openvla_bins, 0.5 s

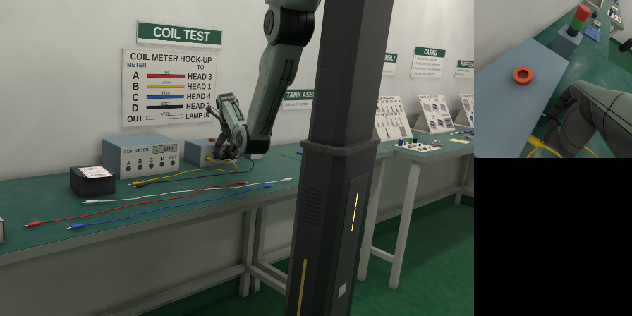R -71 11 1858, -43 90 7, 66 26 70, 0, tips 24 43 128, 26 66 130, 8 54 76, -14 51 67. Base. Camera 510, 8 -97 -25

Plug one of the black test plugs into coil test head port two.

123 126 133 128 128 128 0 128 128 128 128 128 128 128 128 128 128 128 128 128 128 128
